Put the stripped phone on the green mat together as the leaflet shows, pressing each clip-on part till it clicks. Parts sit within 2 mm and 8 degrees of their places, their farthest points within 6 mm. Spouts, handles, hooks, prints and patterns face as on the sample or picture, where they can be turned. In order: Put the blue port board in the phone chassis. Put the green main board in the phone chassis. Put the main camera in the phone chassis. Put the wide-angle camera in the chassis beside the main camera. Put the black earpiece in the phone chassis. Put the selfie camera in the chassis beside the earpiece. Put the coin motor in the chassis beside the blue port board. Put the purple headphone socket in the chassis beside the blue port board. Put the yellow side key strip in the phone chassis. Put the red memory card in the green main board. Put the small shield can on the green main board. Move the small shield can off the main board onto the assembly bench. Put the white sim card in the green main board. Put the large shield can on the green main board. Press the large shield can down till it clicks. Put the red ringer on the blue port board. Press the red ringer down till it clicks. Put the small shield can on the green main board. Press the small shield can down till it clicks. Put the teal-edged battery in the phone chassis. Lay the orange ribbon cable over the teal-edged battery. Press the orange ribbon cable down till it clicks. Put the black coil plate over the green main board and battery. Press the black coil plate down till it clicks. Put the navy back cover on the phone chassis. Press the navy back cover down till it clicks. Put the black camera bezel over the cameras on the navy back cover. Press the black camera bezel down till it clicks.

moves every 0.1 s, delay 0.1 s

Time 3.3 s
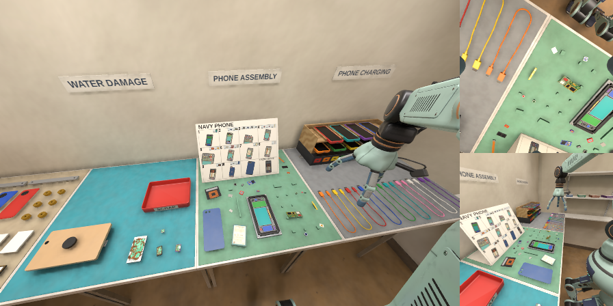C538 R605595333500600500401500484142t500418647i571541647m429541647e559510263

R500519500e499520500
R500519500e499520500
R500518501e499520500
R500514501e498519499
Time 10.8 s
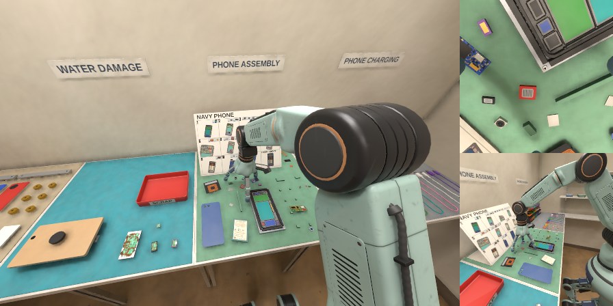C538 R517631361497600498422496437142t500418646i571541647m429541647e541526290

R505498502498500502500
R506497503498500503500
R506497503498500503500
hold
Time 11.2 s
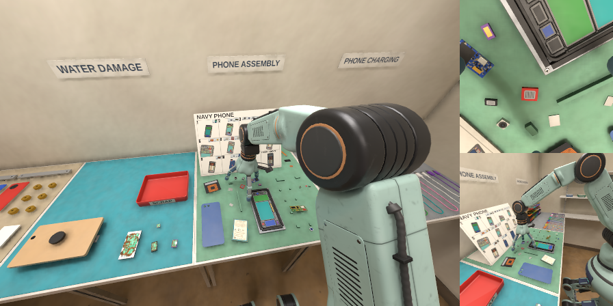C538 R519631362494600495422492437142t500418646i571541647m429541647e542527291

hold
R500500500
hold
R500500500
R496502498
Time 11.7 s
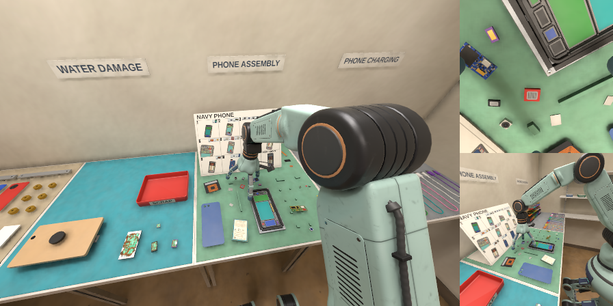C538 R519630362493600494423491437142t500418646i571541647m429541647e542527291

R492504496
R494505497
R498506499
R500506500
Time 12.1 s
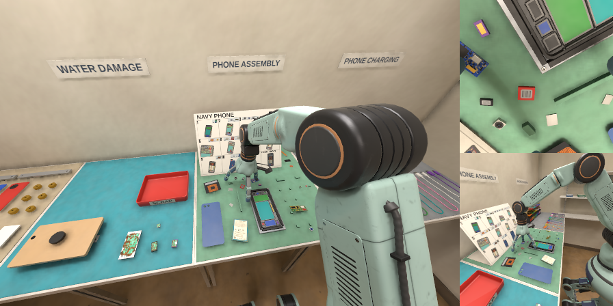C538 R517632361493600494423491437142t500418646i571541647m429541647e542527291

R500505500
R500505500
R500505500
R500504500
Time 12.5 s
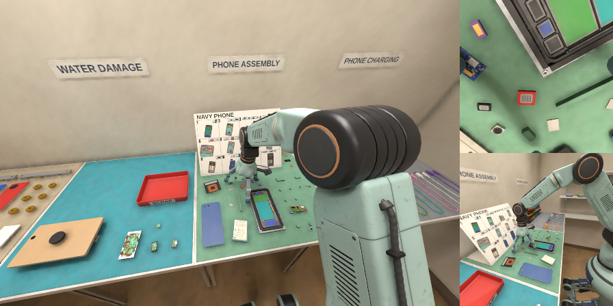C538 R517635361493600494423491437142t500418646i571541647m429541647e541528292

R500502500
R500501500
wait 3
R498500500
R496499501
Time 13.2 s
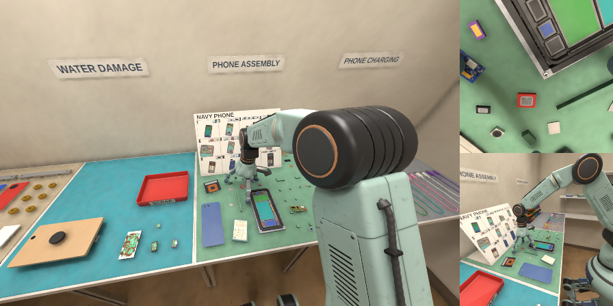C538 R517635361493600495423491437142t500418646i571541647m429541647e541528292

R495500501
R495501501
hold
hold
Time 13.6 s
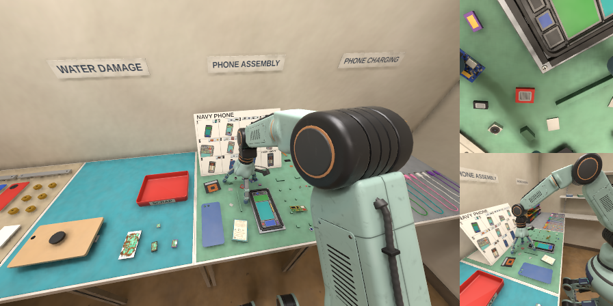C538 R515635361493600495423491437142t500418646i571541647m429541647e540528293

hold
R500497500
R500494500
R500489500
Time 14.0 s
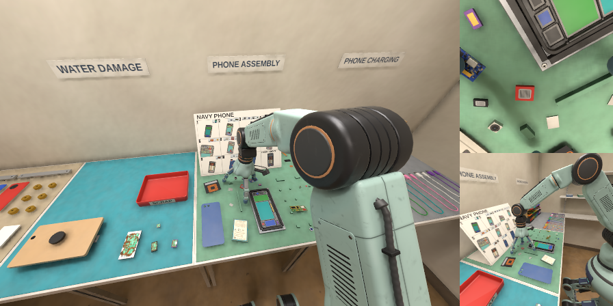C538 R515634361493600495423491437142t500418646i571541647m429541647e540528292

R500487500
R500491500
hold
hold
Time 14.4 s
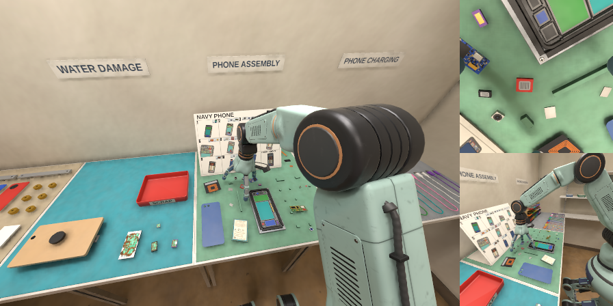C538 R515630361493600495423491437142t500418646i571541647m429541647e541527291

hold
R501499501500502500500t500513500i490494500m510494500
R502498501500505500500
R503498502500507499500t500511500i491495500m509495500
R503498503500509499500t500507500i491495499m509495499
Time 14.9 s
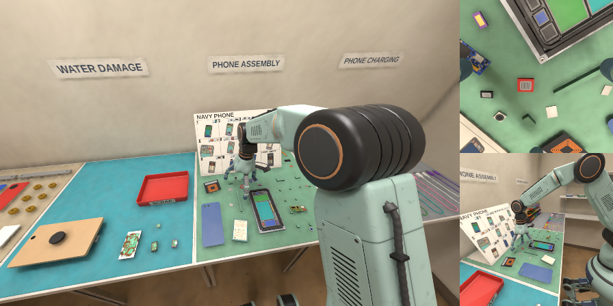C538 R515630361493600495420491440129t500428647i563536647m437536647e541527291

R504498504500511499500t500505500i491495500m509495500
R505499504500513499500t500505500i491495500m509495500
R506499505500514499500t500506500i490494500m510494500
R505499505500515498500t500507500i490494500m510494500
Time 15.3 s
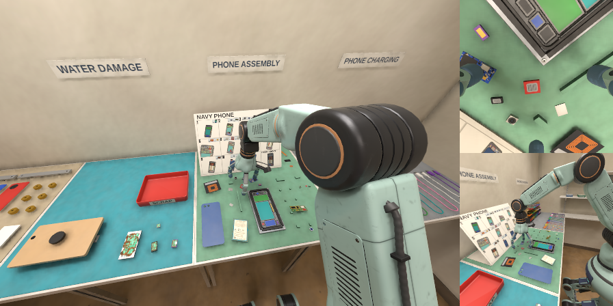C538 R517629363494600496410493456106t500436647i552530647m448530647e542527291

R505500504499515498500t500508500i490494500m510494500
R505500504499515499500t500508500i490494498m510494498
R506500505500515499500t500508500i490494494m510494494
R506500505500514498500t500508500i490494490m510494490
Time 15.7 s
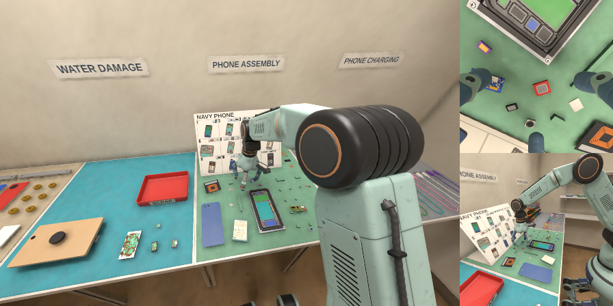C538 R519629365495600496403494475084t500445647i541524647m459524647e542528292

R506500505500515498500t500508500i489494488m511494488
R506500505500515499500t500511494i490494491m510494491
R506500505500515499500t500512490i490495495m510495495
R505500504500514499500t500512488i496498498m504498498
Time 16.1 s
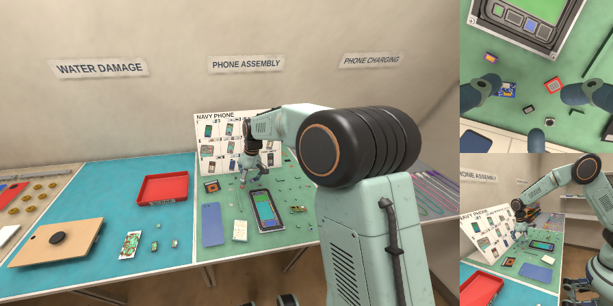C538 R522629367496600497400496497056t500456646i527516634m473516634e543528293

R505501504501515499500t500512491i496498500m504498500
R506501505501515499500t500509495
R506501505500515499500t500507498
R505502505500515499500t500505500
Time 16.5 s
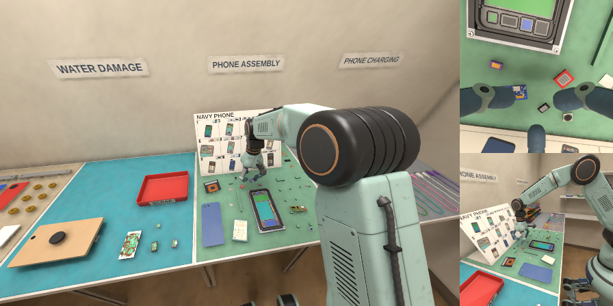C538 R525629369497600498403498523036t500472633i521513633m479512633e543529294

R505503505500515498500t500496502i495497497m505497497
R506504505501514498500t500509494i483490488m517490488
R506506504501514499500t500502499i501500500m499500500
R505508504500514500500i505503503m495503503
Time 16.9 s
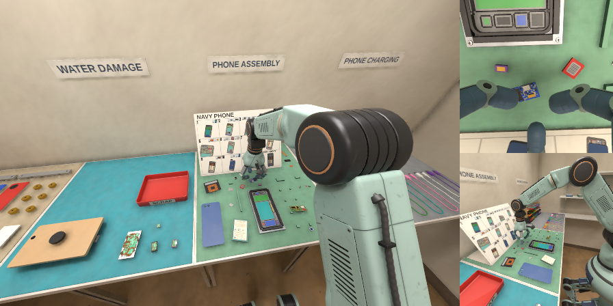C538 R527631372499600500410499544018t500477631i512507627m488507627e544530295

R504510504500511500500
R503511503501509499500
R502510501
R501508501500502500500
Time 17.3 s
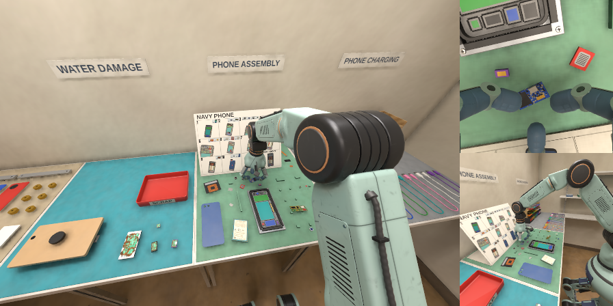C538 R529635373500600500418500558031t500476632i520512632m480512632e544532297

R500505500500501500500
R500502500
hold
hold
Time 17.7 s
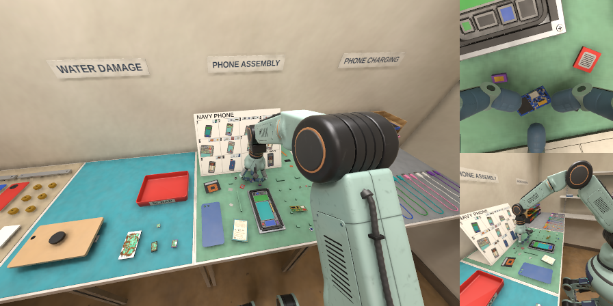C538 R529637373500600500419500559031t500476633i520512632m480512632e544532298

R500501500
R500503499
R500504499
R500505500
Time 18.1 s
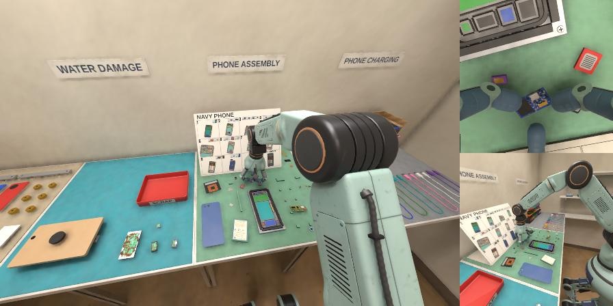C538 R529638373500600500419500558031t500476633i520512632m480512632e544533298

R500505500
R500505500
R500504500
R500504500
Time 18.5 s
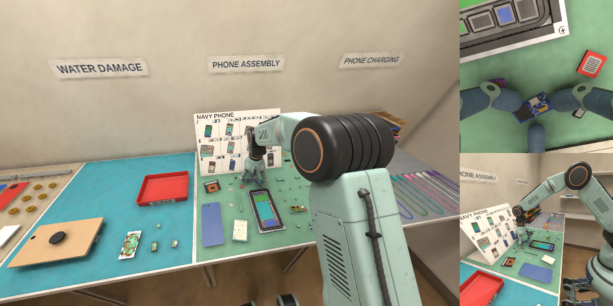C538 R529640373500600500419500558032t500476633i520512632m480512632e543533299

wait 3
R500501500
hold
R500501500
hold
hold
Rt500506500i496498500m504498500
hold
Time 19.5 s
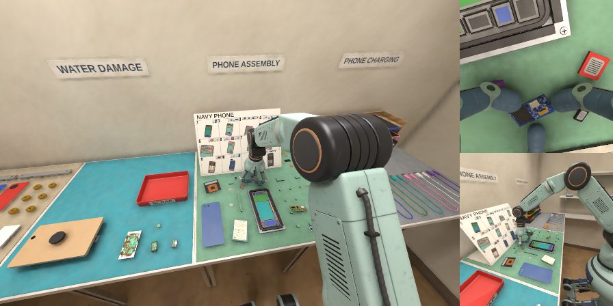C538 R529641373500600500419500558031t500476632i520512632m480512632e543534299

Ri496498500m504498500
Rt500499500i496497500m499500500
R500502500i498499500m500499500
Rt500501498i498499498m503498498
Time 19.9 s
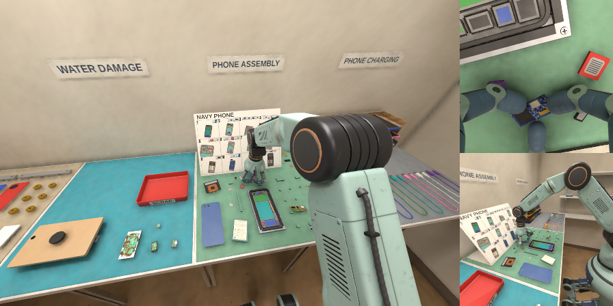C538 R529641373500600500419500558024t500481633i517510633m482511633e543534299

R500501500t500503499i497498498m505497498
Rt500503499
hold
hold
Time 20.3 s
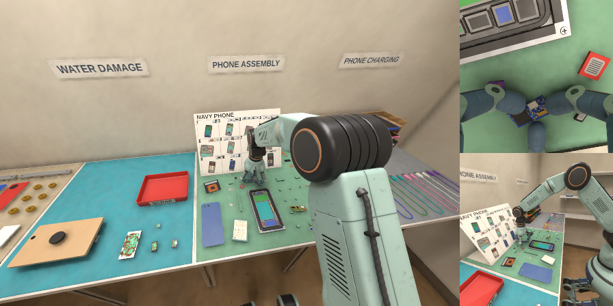C538 R529641373500600500419500558023t500480632i515509632m482511632e543534299

R500497500
R500493499
R501484495499501500500i499500499m503496498
R503478486499502500500
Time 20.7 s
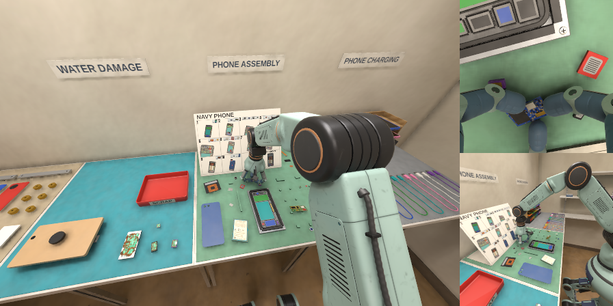C538 R529639372500600500419500559021t500480632i513508631m484511632e544532297

R506482470498504500500
R508490455497506499500
R509496450497507499500i499499500
R509499448497508499500m503495498
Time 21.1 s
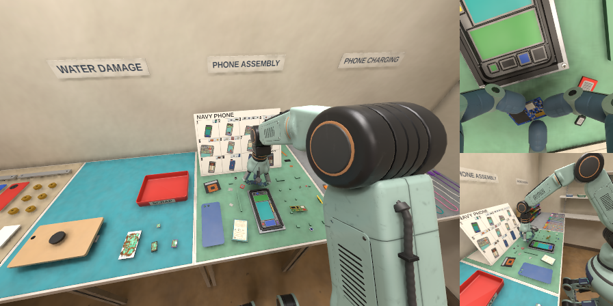C538 R532632358500600498423502564021t500480633i513508631m483511632e546522285

R509500447496508499500
R509500448496507499500
R509500447496507499500
R509501450496507499500
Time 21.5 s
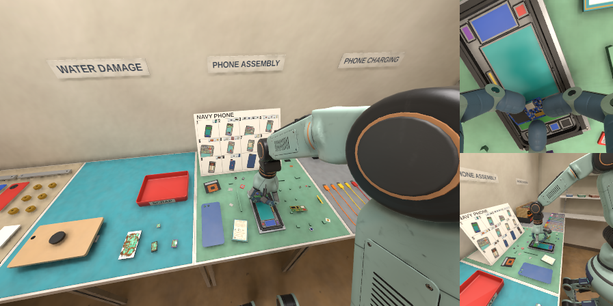C538 R535632338501600494430505572021t500480633i513508631m483511633e548516274

R507506460497506499500
R505511473498504499500
R502508486
R501503496499501500500
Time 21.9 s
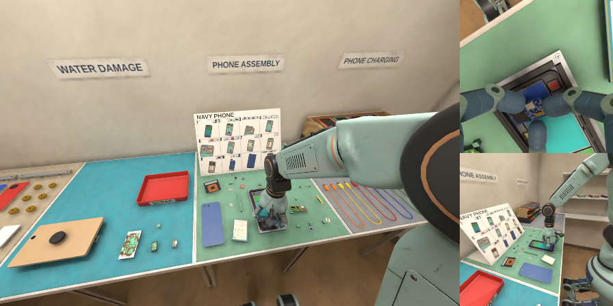C538 R539635320501600490437508577021t500480633i513508631m483511633e549512265

R500500500
hold
Rt500504497m502495497
hold
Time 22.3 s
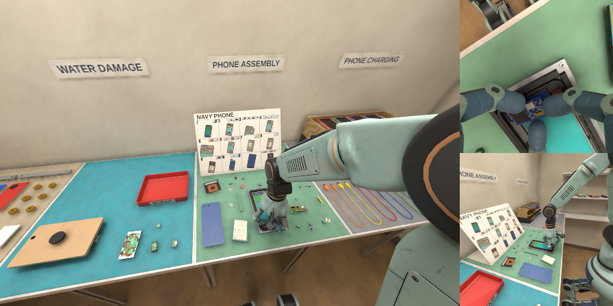C538 R539635319501599490438509578021t500480633i513508631m483511633e550512265

hold
R499501500502499501500
R498502500507498504500
R497503499509497506500
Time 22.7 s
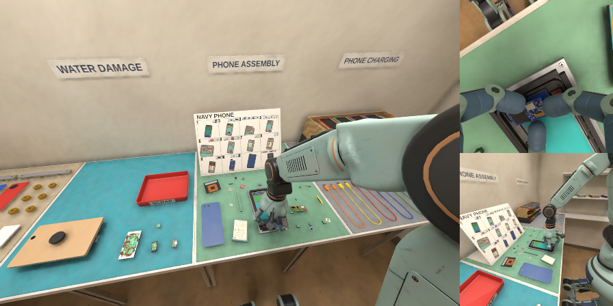C538 R538636319500600492437506577021t500480632i513508631m483511632e550511263

R498502500506498504500
R500502500
R500501500
hold
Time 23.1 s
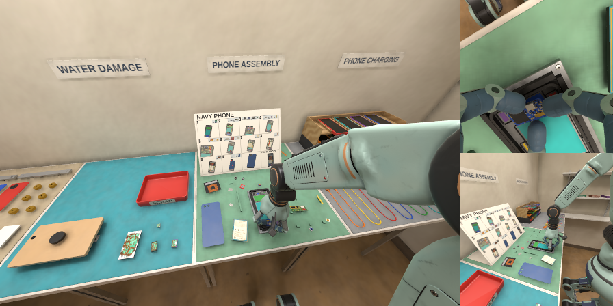C538 R538637319495600499435498576021t500480632i513508631m483511632e550510261

hold
Rt500503499m503495498
Rt500501499m501498499
Rt500499500i501500500m499500500
Rt500497500i503502500m498502500
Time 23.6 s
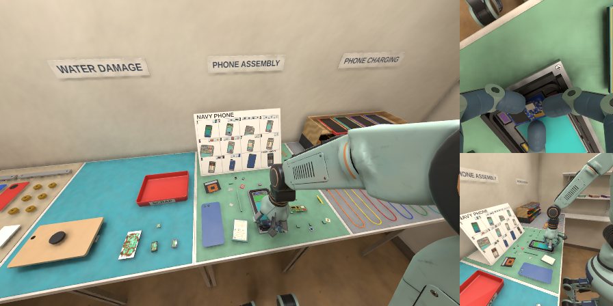C538 R538637319495600499435498576021t500480632i513507631m482511632e550510261

Rt500497500m497502500
Ri505503501m498501500
Ri505503501
Ri504502501
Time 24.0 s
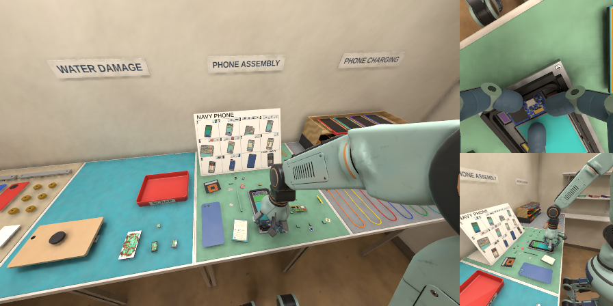C538 R538637319495600499435498576027t500477632i516509631m480512632e550510261

hold
hold
R500498500
R500496500
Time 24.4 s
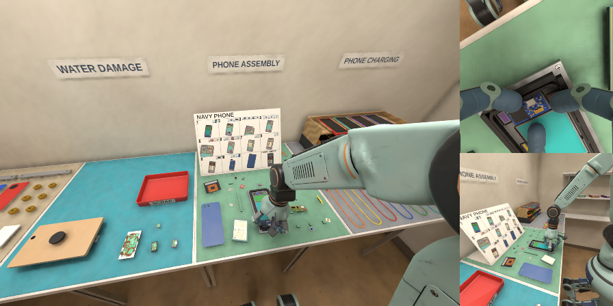C538 R538636319495600499435498576030t500477632i519511632m480512632e550510261

R500494500
R500492500
hold
hold
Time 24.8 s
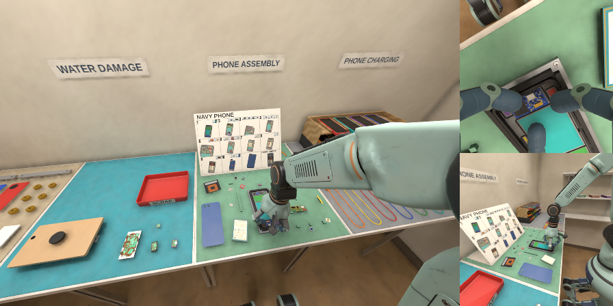C538 R538634319495600499435498576030t500477632i519511632m480512632e551510259

R500500500
hold
R501500501500501500500t500494500i506503500m495503500
R507498503500507500500t500492500i508505500m492504500
R515496507500513499500
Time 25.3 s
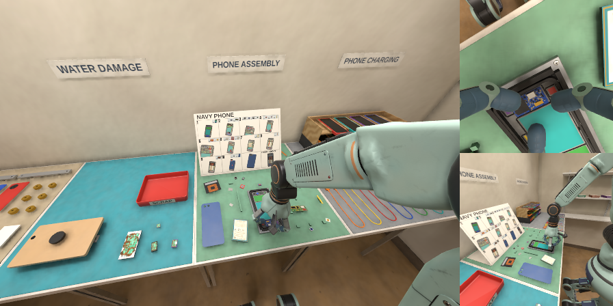C538 R539633320495600499438498579039t500472632i524513632m476514632e551510259

R524497511499521499500m496502500
R531499514499528498500
R534500516499531498500
R535500516500531498500
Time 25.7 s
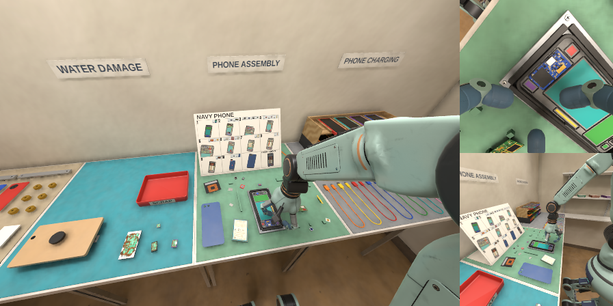C538 R549632325497600499466500594047t500468632i527516632m473516632e552510261

R535500516500531498500
R534500516500531498500
R534501516500531498500
R533502515500530498500
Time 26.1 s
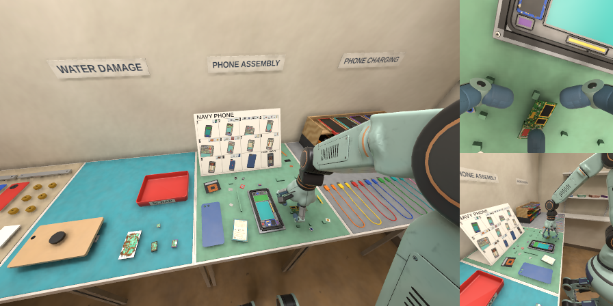C538 R565632332498600500514501599048t500468632i527516632m473516632e554512267

R525506511500523499500
R517510508500515499500
R509507504501508499500
hold
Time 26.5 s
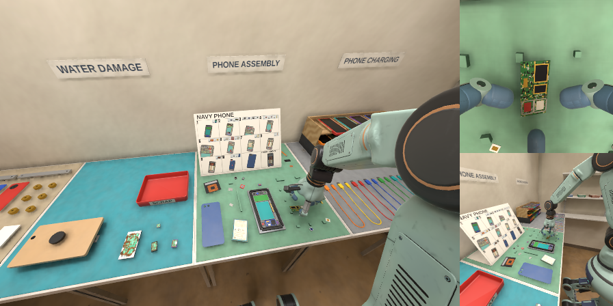C538 R575636336499600500544500590048t500468632i527516632m473516632e557515273

R500500500500500499500
R500500500
R500500500500500500500
hold
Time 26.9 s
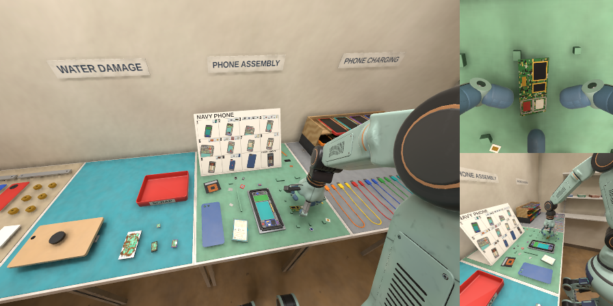C538 R575636336500600500544500590048t500468632i527516632m473516632e557515273

hold
R500501500
R500502500
R500503500
R500504500
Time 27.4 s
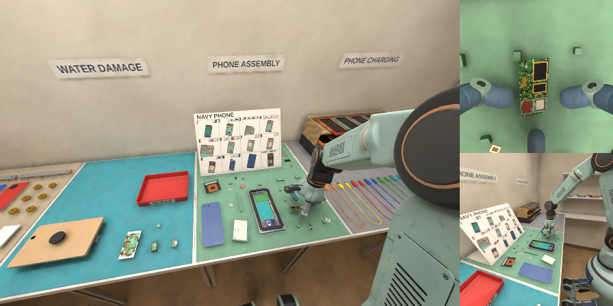C538 R575636336500600500544500590048t500468632i527516632m473516632e557515274

R500505500
R500505500
R500505500
R500505500
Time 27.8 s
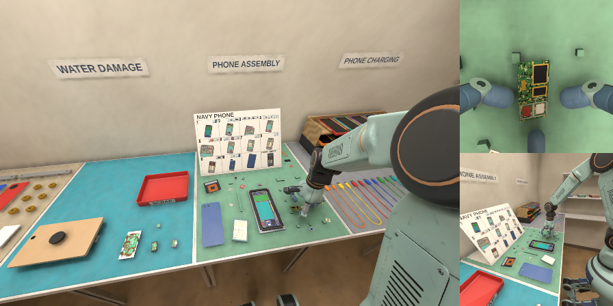C538 R575638336500600500544500590048t500468632i527516632m473516632e558516275

R500504500
R500503500
hold
hold
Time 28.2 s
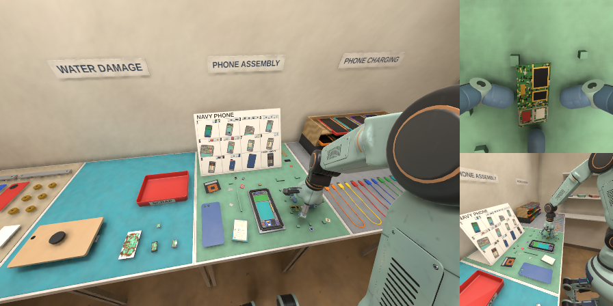C538 R575640336500600500544500590048t500468632i527516632m473516632e558516276

hold
R499500503
R498500505
R498500507
R498500507
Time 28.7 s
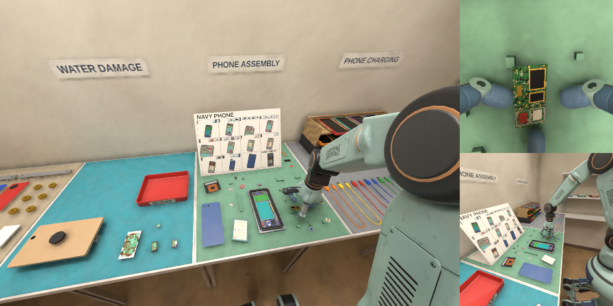C538 R574640338500600500544500590048t500468632i527516632m473516632e558517277

R498500506
R498500506
R499500504
hold
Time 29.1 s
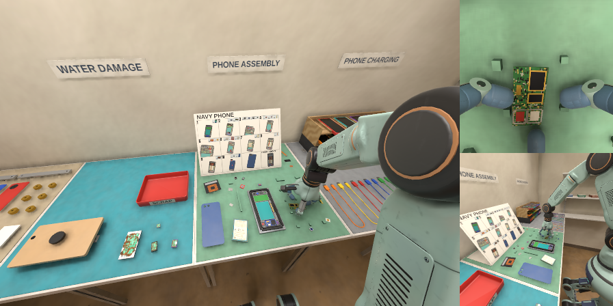C538 R574640340500600500544500590048t500468632i527516632m473516632e558518279

hold
hold
R501501498
R501502496
R501502495
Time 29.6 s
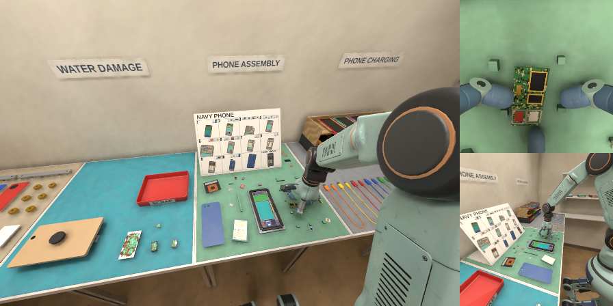C538 R574640340500600500544500590048t500468632i527516632m473516632e558518278

R501502497
hold
hold
R500501500
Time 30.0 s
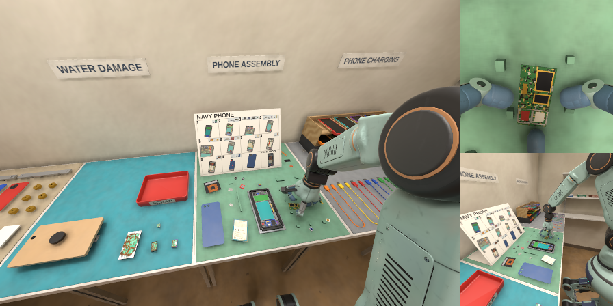C538 R574641339500600500544500590047t500469632i527516632m473515632e558518278

R500502500
Ri500500501
hold
Rm499501501
hold
Rt500505500i495497501m505498501
Rt500511501i490494501m510495501
R500501500t500510500
Rt500504500i496497500m504498500
Rt500500498i498499498
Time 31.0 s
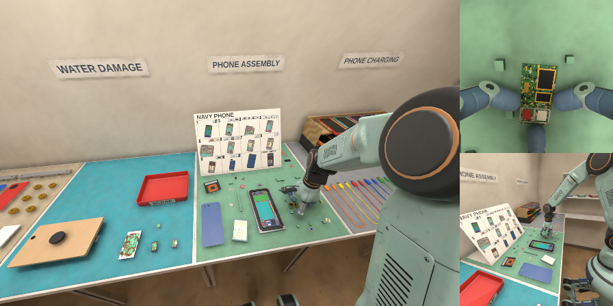C538 R574640339500600500544500590034t500475634i522513633m479513633e558517278

Rt500502497i496497496m502498497
R500501500i495496497
Rt500504498m503498498
hold
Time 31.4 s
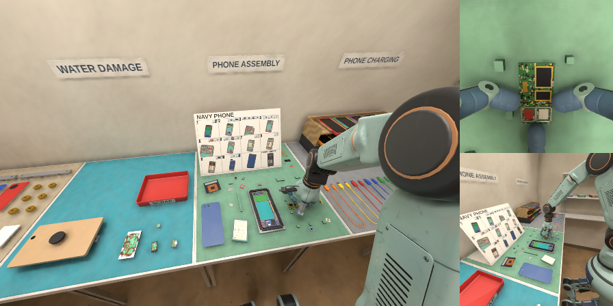C538 R574641339500600500544500590033t500475632i521513632m480512632e558518278

hold
R500497500
R499492500
R497485501500499500500
R491481502
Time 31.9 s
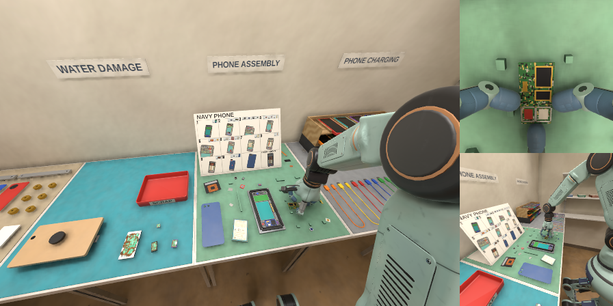C538 R574638339500600500544500590033t500475632i521513632m480512632e557516276

R477483505501498498500
R463489509501497497500
R456495511500497496500i496495498m503498499
R454499511500497496500
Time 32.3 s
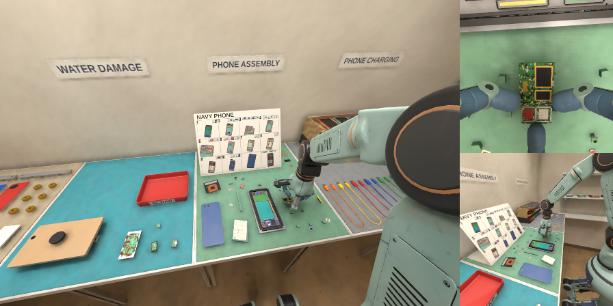C538 R565632341502600501541498591033t500475632i521513632m480512632e554515273

R455500511500497497500
R458501510500496497500
R466506508500497498500
R477509506501498499500
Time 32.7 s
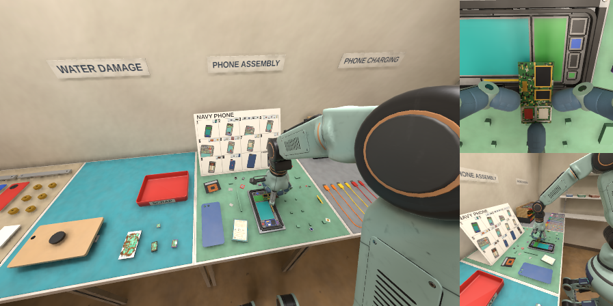C538 R545632346509600501536496593032t500475632i521512633m480512632e549517277

R489507503
hold
Ri496494497m502498499
hold
